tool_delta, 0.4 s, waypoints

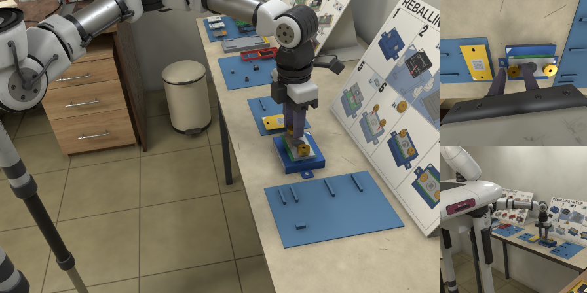R 112 521 721, 0 100 0, 34 0 -94, 34. Base. Camera 574, -6 61 79, 100 9 0

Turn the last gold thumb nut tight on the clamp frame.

R500500500500500391500 B500500500
